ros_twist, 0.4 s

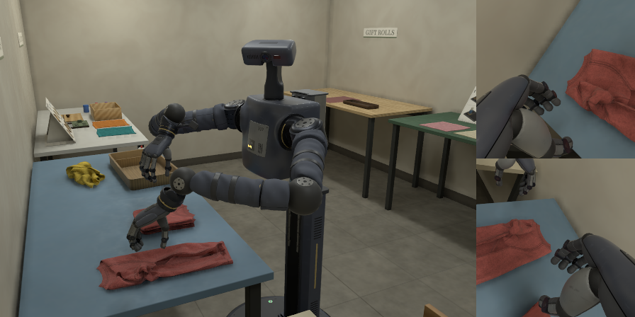R 469 -64 252, 0 0 -100, 90 43 0, 50, tips 15 15 124, 21 79 126, 4 79 125, -13 80 122, -28 82 109. L 596 195 152, 0 0 -100, -82 57 0, 49, tips 15 -15 124, 21 -79 126, 4 -79 126, -12 -80 122, -27 -82 109. Base. Camera 905 1227 724, -48 -83 -30, -87 50 -1

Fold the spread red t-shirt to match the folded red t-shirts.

right_twist: {linear: {x: 0.000, y: 0.000, z: 0.000}, angular: {x: 0.00, y: 0.00, z: 0.00}}
right_gripper: {position: 0.050}
right_thumb: {thumb_x: 0.000, thumb_y: 0.000, thumb_z: 0.000}
right_index: {index_x: 0.000, index_y: 0.000, index_z: 0.000}
right_middle: {middle_x: 0.000, middle_y: 0.000, middle_z: 0.000}
right_ring: {ring_x: 0.000, ring_y: 0.000, ring_z: 0.000}
right_little: {little_x: 0.000, little_y: 0.000, little_z: 0.000}
left_twist: {linear: {x: 0.007, y: -0.026, z: -0.027}, angular: {x: 0.00, y: 0.00, z: 0.17}}
left_gripper: {position: 0.051}
left_thumb: {thumb_x: 0.000, thumb_y: 0.000, thumb_z: 0.000}
left_index: {index_x: 0.000, index_y: 0.000, index_z: 0.000}
left_middle: {middle_x: 0.000, middle_y: 0.000, middle_z: 0.000}
left_ring: {ring_x: 0.000, ring_y: 0.000, ring_z: 0.000}
left_little: {little_x: 0.000, little_y: 0.000, little_z: 0.000}
cmd_vel: {linear: {x: 0.000, y: 0.000}, angular: {z: 0.000}}
